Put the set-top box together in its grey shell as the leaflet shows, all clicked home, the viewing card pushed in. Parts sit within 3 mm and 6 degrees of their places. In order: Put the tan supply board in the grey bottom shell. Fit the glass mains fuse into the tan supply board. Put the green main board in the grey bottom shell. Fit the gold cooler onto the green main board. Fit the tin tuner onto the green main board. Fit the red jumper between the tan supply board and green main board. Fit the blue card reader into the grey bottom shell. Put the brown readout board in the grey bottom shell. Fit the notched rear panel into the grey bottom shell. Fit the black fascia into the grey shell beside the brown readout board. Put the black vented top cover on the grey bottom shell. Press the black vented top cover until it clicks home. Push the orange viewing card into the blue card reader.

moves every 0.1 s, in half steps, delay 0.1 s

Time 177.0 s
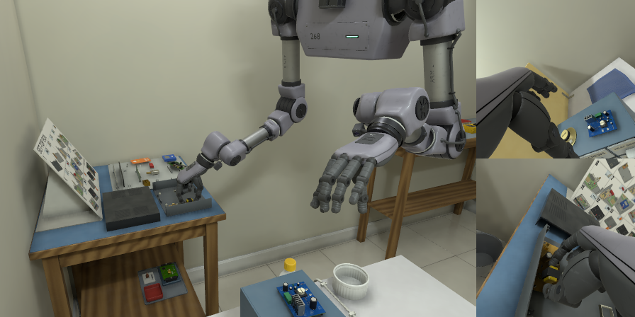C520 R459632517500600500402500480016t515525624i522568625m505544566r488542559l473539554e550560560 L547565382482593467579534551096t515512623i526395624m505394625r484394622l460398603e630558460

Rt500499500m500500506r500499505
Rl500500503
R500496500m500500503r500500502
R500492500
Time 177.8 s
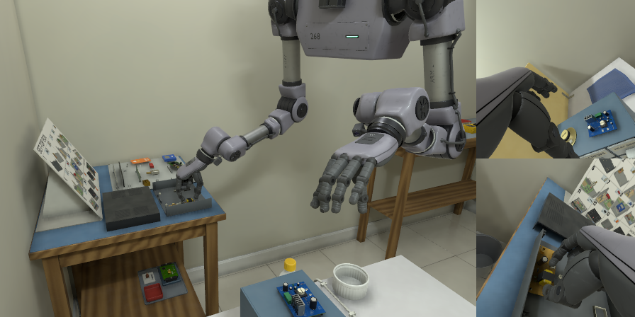C520 R459627517500600500402500480017t515524624i522569625m505544574r489540566l473538559e551559561 L547565382482593467579534551096t515512623i526395624m505394625r484394622l460398603e630558460

R500468500
R500484500
hold
hold
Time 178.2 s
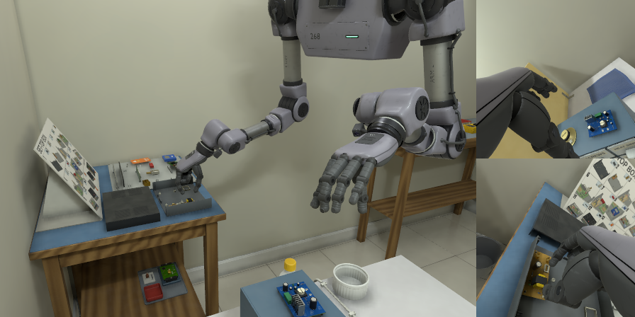C520 R459622517500600500402500480017t515524624i522569625m505544574r489540566l473538559e552559562 L547565382482593467579534551096t515512623i526395624m505394625r484394622l460398603e630558460

hold
hold
hold
R500500497
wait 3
Ri500501501
Rt500494502i500507502
Rt500482502i502519502
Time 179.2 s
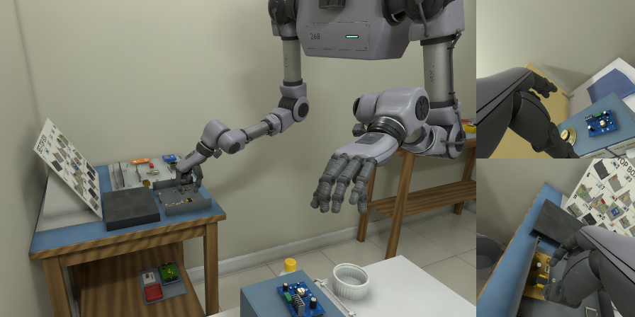C520 R459622517500600500402500480017t515524624i522569625m505544574r489540566l473538559e552559562 L547565382482593467579534551096t515512623i526395624m505394625r484394622l460398603e630558460

Rt501471501i503529500
Rt501470498i503528498
hold
hold
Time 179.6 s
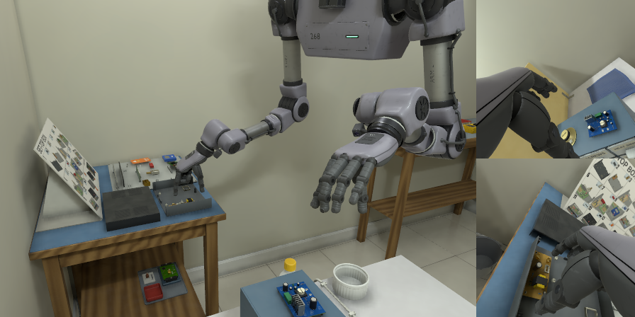C520 R459622517500600500402500480058t515497626i525598627m505544574r489540566l473538559e552559562 L547565382482593467579534551096t515512623i526395624m505394625r484394622l460398603e630558460

Rt500496499
hold
hold
B500495500
B500484500
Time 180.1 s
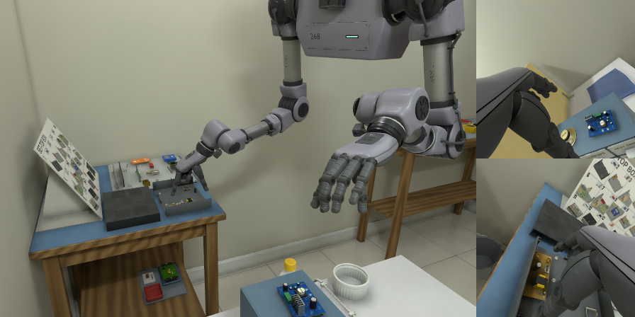C520 R459622517500600500402500480071t515487623i526602625m505544574r489540566l473538559e552559562 L547565382482593467579534551096t515512623i526395624m505394625r484394622l460398603e630558460

B499469500
B499456499
B499445499
B499439499
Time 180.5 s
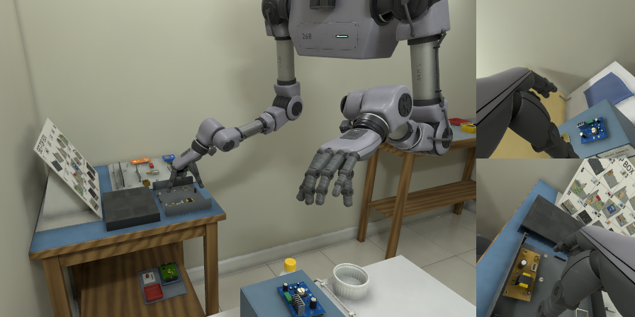C520 R452622525500600500402500480071t515488623i526602625m505544574r489540566l473538559e545559570 L540565391482593467579534551096t515512623i526395624m505394625r484394622l460398603e624558469

B499437500
B499437500
B499444499
B499454499
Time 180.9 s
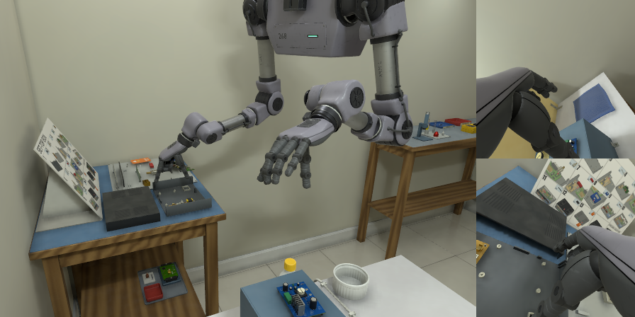C520 R436622546500600500402500480071t515488623i526602625m505544574r489540566l473538559e530559591 L524565411482593467579534551096t515512623i526395624m505394625r484394622l460398603e608558489

B499468500
B499482500
hold
hold
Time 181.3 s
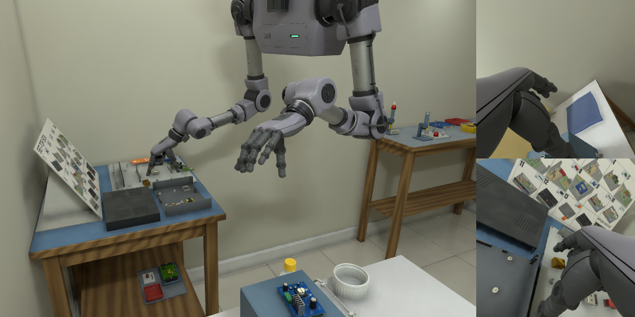C520 R427622558500600500402500480071t515488623i526603625m505544574r489540566l473538559e521559603 L514565424482593467579534551096t515512623i526395624m505394625r484394622l460398603e599558501

hold
hold
hold
hold
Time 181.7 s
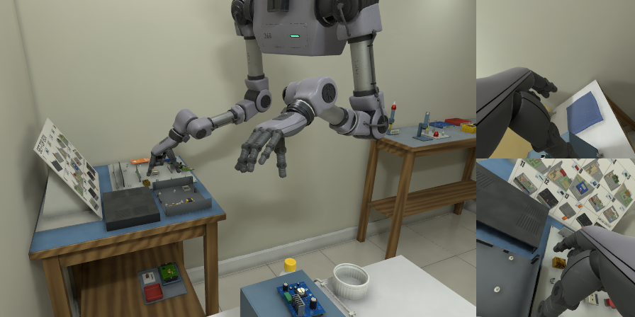C520 R428622558500600500402500481071t515488623i526603625m505544574r489540566l473538559e521559602 L515565423482593467579534551096t515512623i526395624m505394625r484394622l460398603e599558500

R482494521494508511500t500503501i500499500
R462490544490516523500t500506501i500496500
R451488558488520529500t500509501i500493500
R450490557490520527500t499510501i499493499
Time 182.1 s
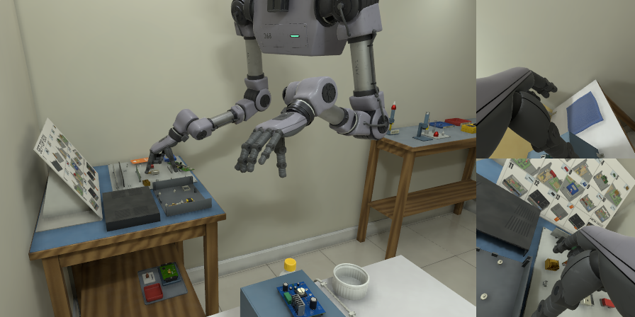C520 R424621562493600497401492486066t515490624i525598627m505544574r489540566l473538559e520558607 L515565423482593467579534551096t515512623i526395624m505394625r484394622l460398603e599558500

R443490560491522528500t500511499
R439490564494524525500t500511494i500494497
R434492568494526521500t500511489i499493493
R426494572496526515500t500510486i499491489
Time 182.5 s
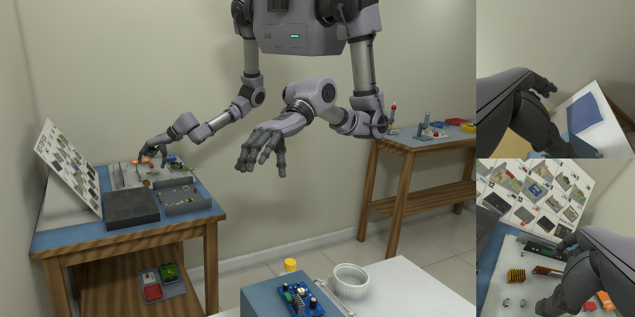C520 R411619574473596494404473502048t515504623i524590625m505544574r489540566l473538559e514556618 L515565423482593467579534551096t515512623i526395624m505394625r484394622l460398603e599558500

R422498574496528505500t500510489i499491486
R422502577494528495500t500511494i499491490
R422506574490526487500t500511498i499490495
R425508574487526480500t500507499i499490499
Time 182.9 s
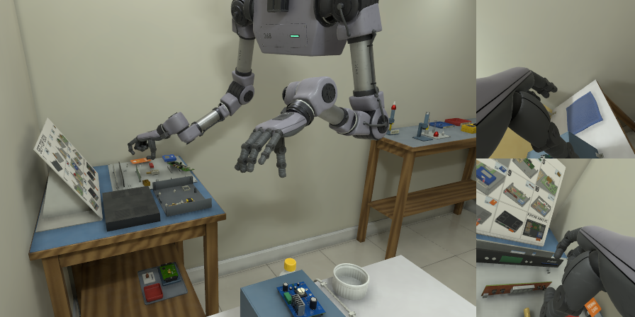C520 R396618590468595496407470521029t515517609i524578611m505544574r489540566l473538559e502554623 L515565423482593467579534551096t515512623i526395624m505394625r484394622l460398603e599558500

R431508566485522476500i499490500
R437510560484520475500i499495500
R442512557482518474500i500496500
R448516549482516477500t500501500
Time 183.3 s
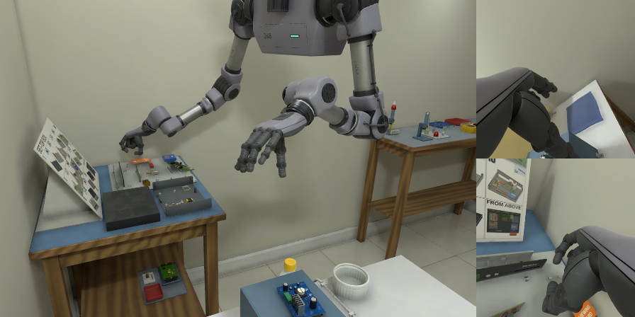C520 R382620604482598490409487538016t515524608i523566610m505544574r489540566l473538559e486550626 L515565423482593467579534551096t515512623i526395624m505394625r484394622l460398603e599558500

R461528536486510482500t500502500
R478540523491506488500t500504500
R493534510t500502499i500497498r500500499
R499514502500502497500t500501500i500500499r500501500
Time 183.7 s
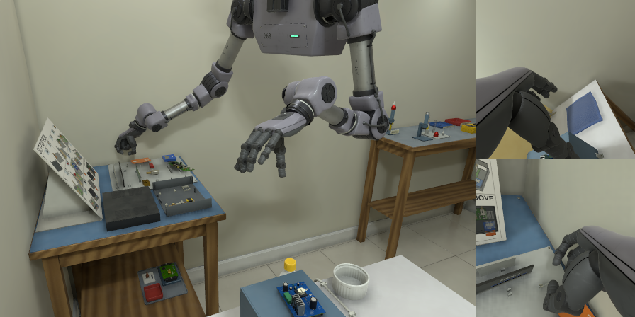C520 R374626611494598480411504546013t516526608i522564610m505544574r489540566l473538559e475547622 L515565423482593467579534551096t515512623i526395624m505394625r484394622l460398603e599558500

R500502500t500501500i500501500r500500501
Rr500500501
R500504500
R500520503
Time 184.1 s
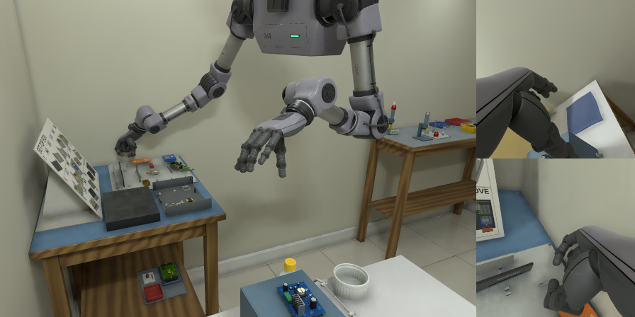C520 R374628612495598480412505547011t516528608i522565609m505544574r489540567l473538559e473547620 L515565423482593467579534551096t515512623i526395624m505394625r484394622l460398603e599558500

R499536504
R500544503
R500540500
R501526498
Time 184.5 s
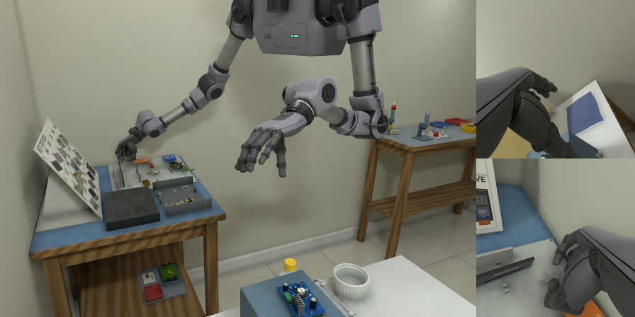C520 R374634612495598480412505547011t516528608i523565609m505544574r489540567l473538559e471548615 L515565423482593467579534551096t515512623i526395624m505394625r484394622l460398603e599558500

hold
hold
R502500501
hold
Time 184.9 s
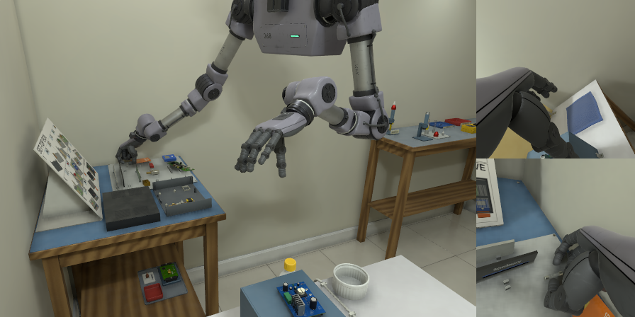C520 R374637612495598480412505547011t516528608i523565609m505544574r489540567l473538559e469548612 L515565423482593467579534551096t515512623i526395624m505394625r484394622l460398603e599558500

hold
R500502500
R500506500
R500512500
R500512500
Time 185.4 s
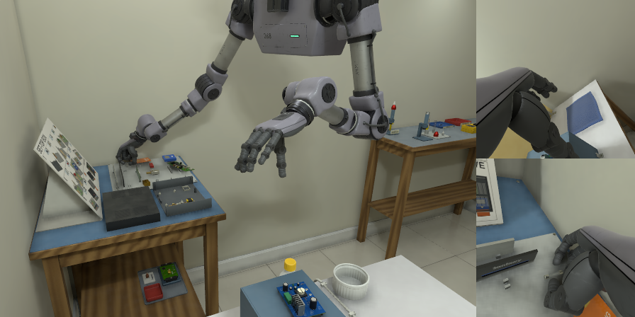C520 R374638612495598480412505547011t516528608i523565609m505544574r489540567l473538559e469548611 L515565423482593467579534551096t515512623i526395624m505394625r484394622l460398603e599558500

R500510500
hold
R500500500
hold
hold
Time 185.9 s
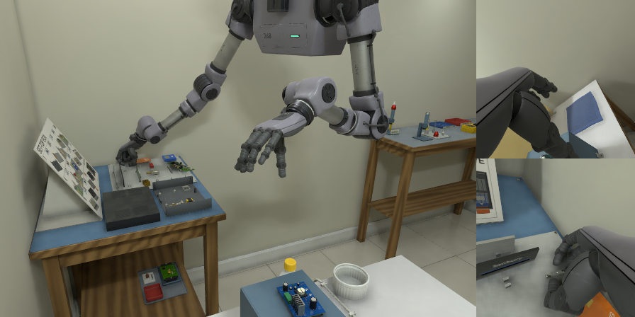C520 R374639612495598480412505547011t516528608i522564609m505544574r489540567l473538559e468548609 L515565423482593467579534551096t515512623i526395624m505394625r484394622l460398603e599558500

Ri500500501
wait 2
Rt500501500i500500501
Rt500504500i500496500
Rt500505500i500495500
Ri500495500
Rt500503500i500495500
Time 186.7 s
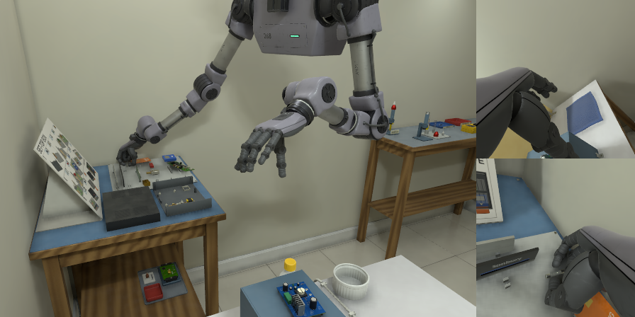C520 R374639612495598480412505547005t516532608i522560609m505544574r489540567l473538559e468548609 L515565423482593467579534551096t515512623i526395624m505394625r484394622l460398603e599558500

Ri500495500
Rt500502500i500495500
Rt500503500i500495500
R503502500t500503500i500495500
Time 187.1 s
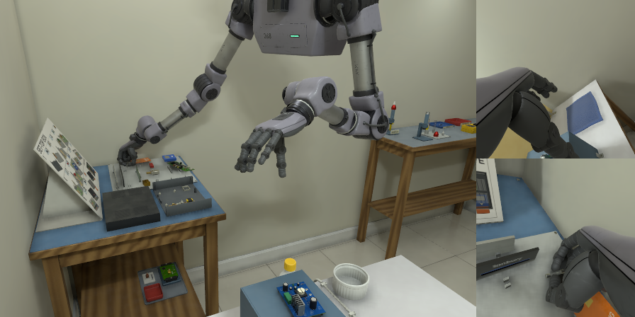C520 R374639612495598480412505547000t516535608i522554609m505544574r489540567l473538559e468548609 L515565423482593467579534551096t515512623i526395624m505394625r484394622l460398603e599558500

Rt500504500
Rt500501499i500499499r500500499
Rt500503498i500497497m500500498r500500497l500500498
Rt501504498i500496497m500500497
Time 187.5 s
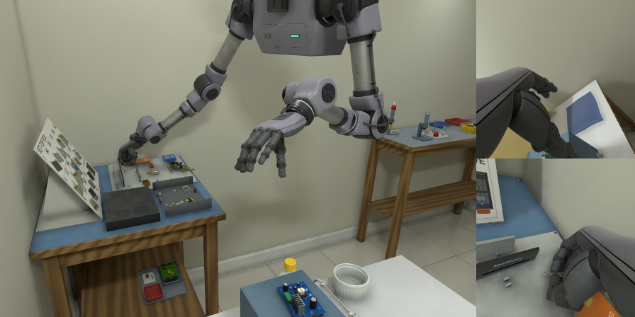C520 R374639612495598480412505547000t516536608i521552610m505544574r489540566l473538559e468548609 L515565423482593467579534551096t515512623i526395624m505394625r484394622l460398603e599558500

R500502500m500500497r500500497l500500497
Rm500500497r500500497
Rm500500497r500500497l500500498
Rm500500497r500500497l500500498
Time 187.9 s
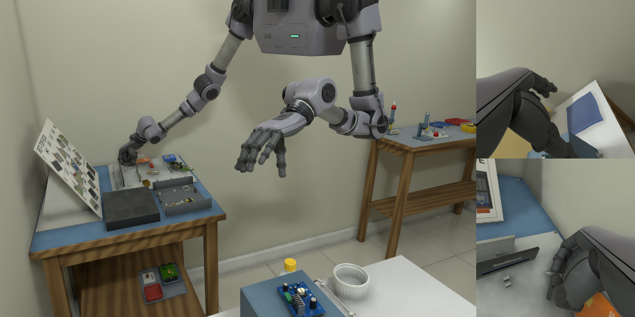C520 R374639612495598480412505547000t516536608i521552609m505544570r489540562l473538556e468548609 L515565423482593467579534551096t515512623i526395624m505394625r484394622l460398603e599558500

hold
R500500500m500500497r500501497l500501498
hold
Rm500500497r500501497l500501498
hold
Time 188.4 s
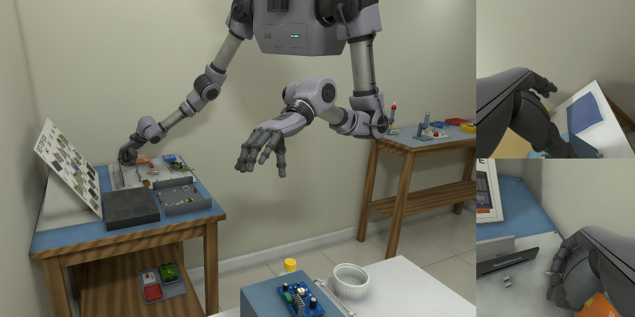C520 R374639612495598480412505547000t516536608i521552609m505544566r488541558l473538554e468548609 L515565423482593467579534551096t515512623i526395624m505394625r484394622l460398603e599558500

Rm500500497r500501498l500501498
hold
R500496500
R500490500m500501499r500501500l500501499
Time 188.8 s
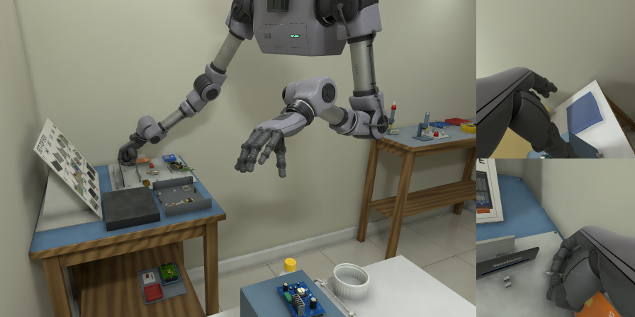C520 R374639612495598480412505547000t516536608i521552609m505544563r488542556l472539551e468548609 L515565423482593467579534551096t515512623i526395624m505394625r484394622l460398603e599558500

R500484500
R500482500
R500472500
R500458500
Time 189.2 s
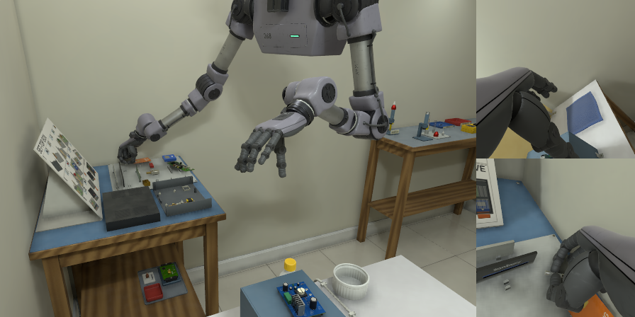C520 R374636612495598480412505547000t516537608i521552609m505545562r488543556l472540551e470548612 L515565423482593467579534551096t515512623i526395624m505394625r484394622l460398603e599558500

R504450495
R508448486500496500500
R523458462500488497500
R538468439502480494500
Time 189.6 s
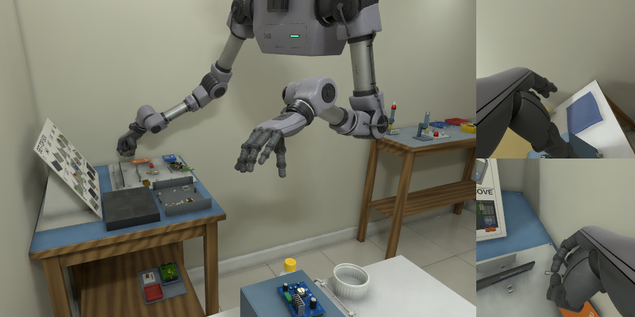C520 R375626610495598480411505545000t516537608i521552609m505545562r488543556l472540551e475548621 L515565423482593467579534551096t515512623i526395624m505394625r484394622l460398603e599558500

R549484424502476491500
R550496423502476491500
R534500445502484494500
R515500476
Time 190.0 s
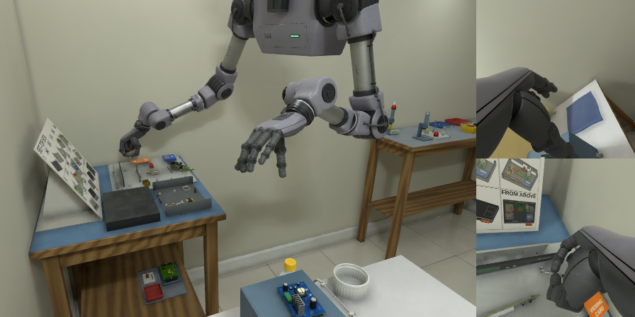C520 R385623596503598482405509531000t516537608i521552609m505545562r488543556l472540551e481549623 L515565423482593467579534551096t515512623i526395624m505394625r484394622l460398603e599558500

Rt500505498i499495498
R499500502
Rt500504499
Rt501502499i500497498m500500501l500500501 B500505500
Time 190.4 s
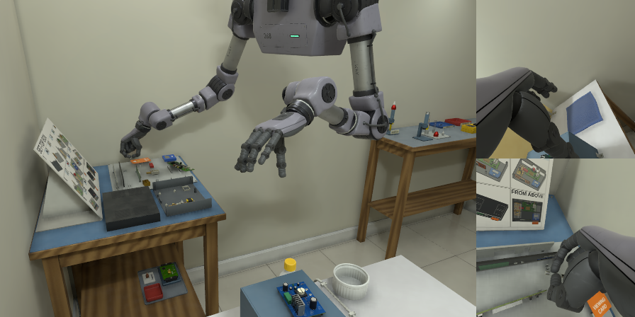C520 R386623594504598482405509530000t515537608i521551610m505545562r488543556l472540551e482550622 L515565423482593467579534551096t515512623i526395624m505394625r484394622l460398603e599558500

Ri500498498m500500503r500499502l500499502 B499518500
Rm500499504r500499503l500499503 B498534500
Rr500499503 B497548501
Rm500499503r500499502l500499502 B497557501
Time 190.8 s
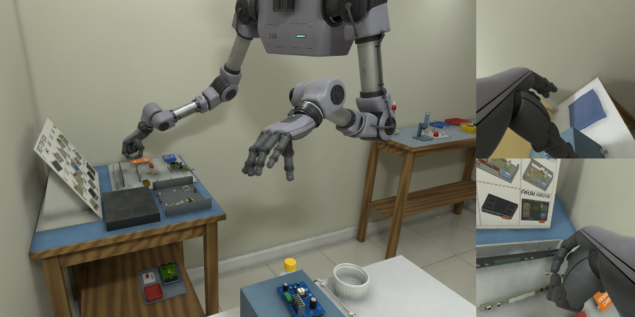C520 R391622588504598482405509530000t516536608i521552609m505544566r488542558l472539553e486550617 L521565417482593467579534551096t515512623i526395624m505394625r484394622l460398603e603558496

B497559501
B497556500
B497548500
B498535500
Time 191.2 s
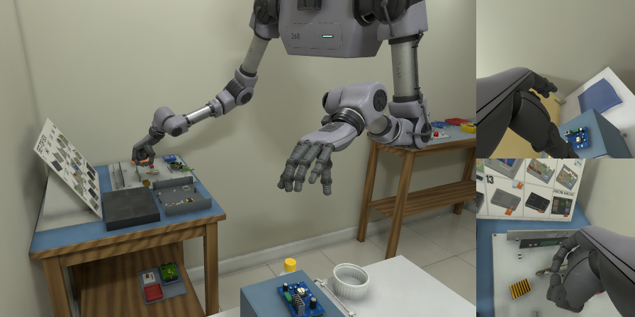C520 R407623570504598482405509530000t516536608i521552609m505543568r488541559l473539554e502550600 L537565399482593467579534551096t515512623i526395624m505394625r484394622l460398603e619558478

B499519501
hold
hold
hold
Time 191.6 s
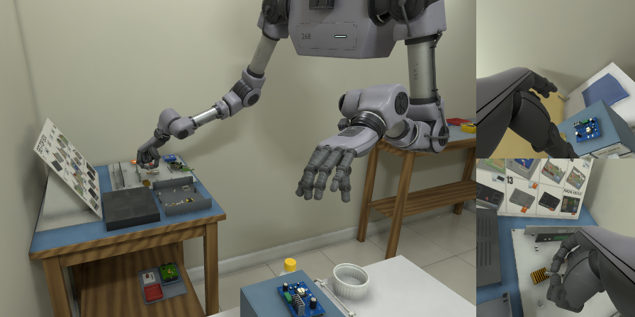C520 R412623564504598482405509530000t516536608i521552609m505543568r488541560l473539554e508550592 L542565393482593467579534551096t515512623i526395624m505394625r484394622l460398603e626558471

hold
hold
hold
R505498494500498500500
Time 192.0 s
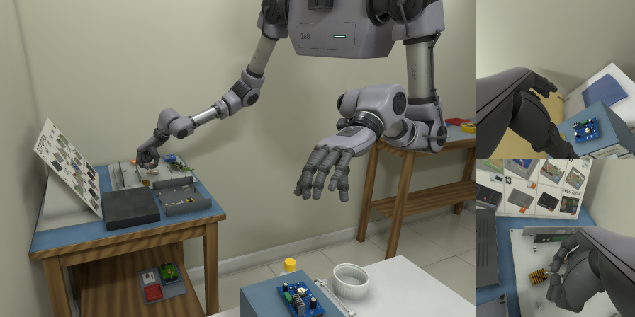C520 R412623564504598482405509530000t516536608i521552609m505543568r488541560l473539554e508550593 L542565394482593467579534551096t515512623i526395624m505394625r484394622l460398603e625558471

R524492461502488497500
R549488424503476492500
R562486401504470491500
R563490400504470491500
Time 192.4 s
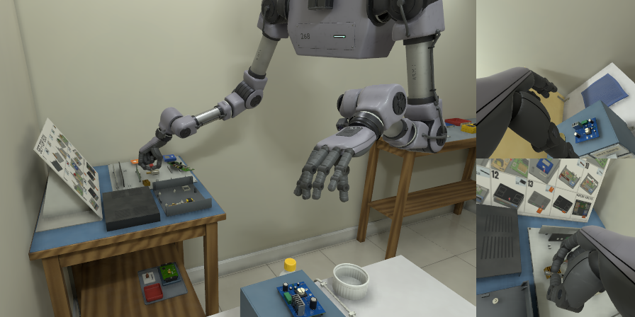C520 R418621554509598484403512519000t516536608i521552609m505543568r488541560l473539554e511552591 L542565394482593467579534551096t515512623i526395624m505394625r484394622l460398603e625558471

R563494400504470491500
R563500400504470491500t501503499i500497498m500501499
R566508399506468492500i500496498l500500499
R563516400506468492500m500501498r500501499
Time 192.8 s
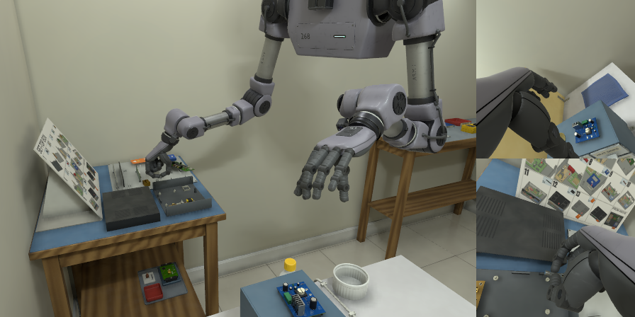C520 R432620534517598491402517499000t516536608i521552609m505544567r488541560l473539554e519557579 L542565394482593467579534551096t515512623i526395624m505394625r484394622l460398603e625558471

R562522401506470492500l500501499
R558526409508472493500t500502499i500498498
R547540428505478496500m500499501r500499501
R530548453502486497500l500499501
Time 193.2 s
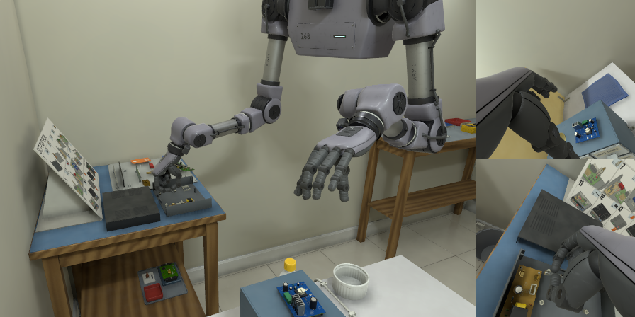C520 R444625515523597500405522479000t516536608i521552609m505545566r488542559l472539553e526560561 L542565393482593467579534551096t515512623i526395624m505394625r484394622l460398603e625558471

R516536479i500497499
R504512495500498500500m500500501
R500502500
hold
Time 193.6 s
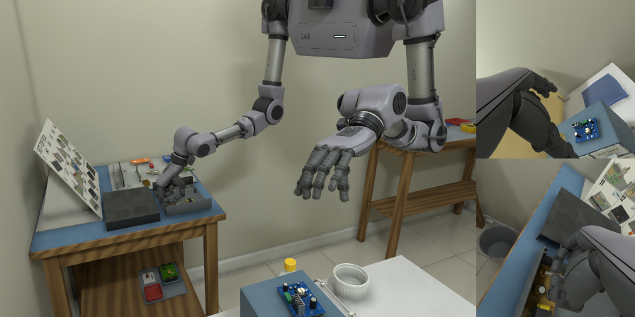C520 R447631510523597502406523475000t515536608i521551610m505544567r488541560l473538554e528560555 L542565394482593467579534551096t515512623i526395624m505394625r484394622l460398603e625558471

R500502500498502499500
R499508502492510494500
R496516502484518491500
R495520504483516492500
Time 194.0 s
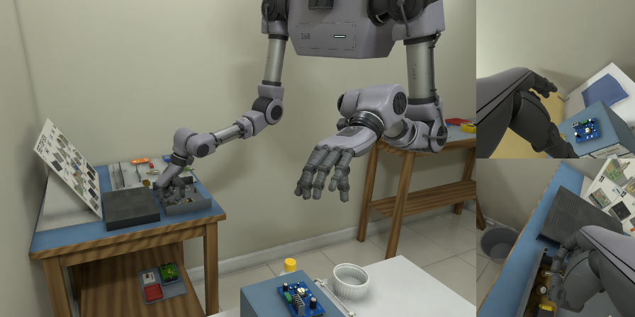C520 R447632510526597498406525478000t515536608i521551610m505544568r488541560l473538554e527560555 L542565393482593467579534551096t515512623i526395624m505394625r484394622l460398603e625558471

R498520503489512494500
R502516501495506496500
R500512497
R500508500
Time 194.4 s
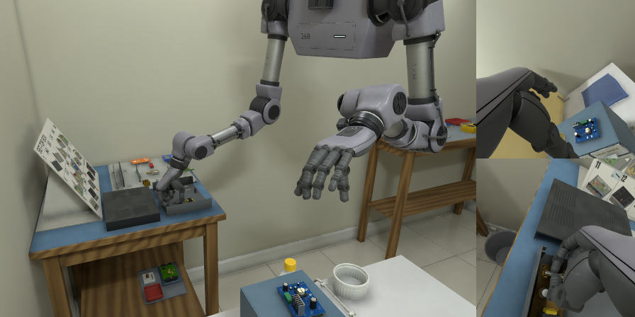C520 R447635510529595489405527483000t515536608i521551609m505544568r488541560l473538554e525560557 L542565394482593467579534551096t515512623i526395624m505394625r484394622l460398603e625558471

hold
Rt501504499
R503504500500500500500i500498499m500500499
Rt501505499m500500498r500501499l500501499
R502500501
R502498501
Rt501505498i500497498r500500499
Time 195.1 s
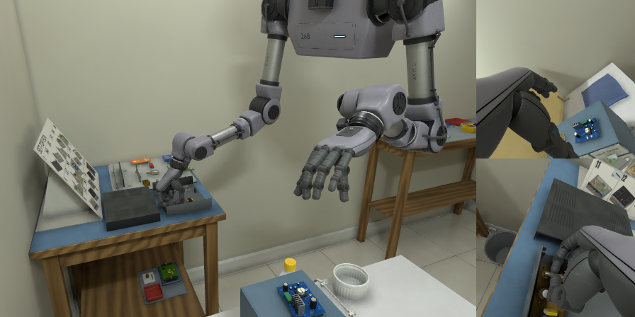C520 R447636510529595488405527483000t515536608i521551609m505544566r488542559l473539554e525560557 L542565394482593467579534551096t515512623i526395624m505394625r484394622l460398603e625558471

Rt501504499i500497498l500500499
hold
R500504500
hold
R500506500
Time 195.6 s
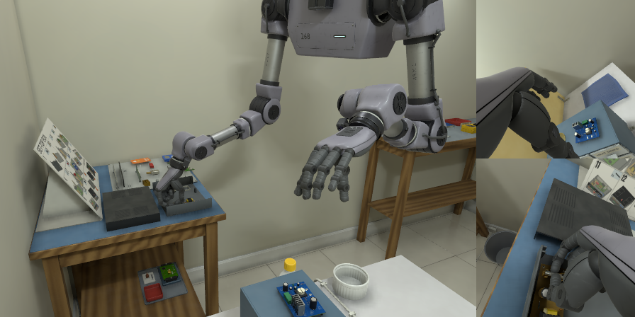C520 R447636510529595489405527483000t515536608i521551609m505544566r488542558l472539552e525560557 L542565394482593467579534551096t515512623i526395624m505394625r484394622l460398603e625558471

hold
R502504501t501505498i499496498m500501499r500501499
R502504501m500501498l500501499
Rr500501498
Rm500500498
R502500501l500500499
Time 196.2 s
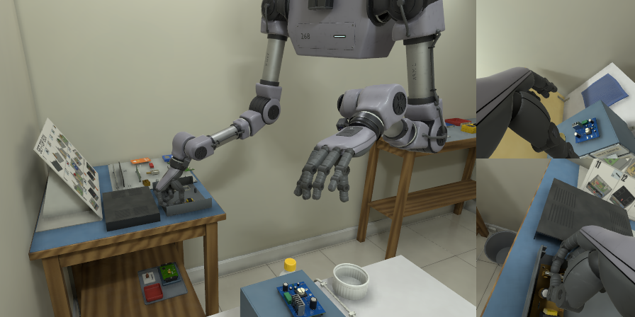C520 R446636510529595488405527483000t515536608i521550609m505545564r488543557l472540552e525560557 L542565394482593467579534551096t515512623i526395624m505394625r484394622l460398603e625558471

R502498501
hold
R499498502t501504498i500497498
R499500502t501503499i500498499m500500502r500499502l500499502
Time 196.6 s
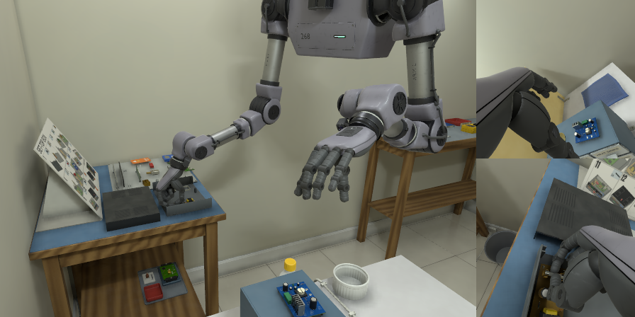C520 R447635511529595489405527483000t515536608i521551609m505545563r488543556l472540551e525560557 L542565394482593467579534551096t515512623i526395624m505394625r484394622l460398603e625558471

R499502502m500500503r500499503
R500504500m500499504r500499503l500499503
R500506500r500499502
hold
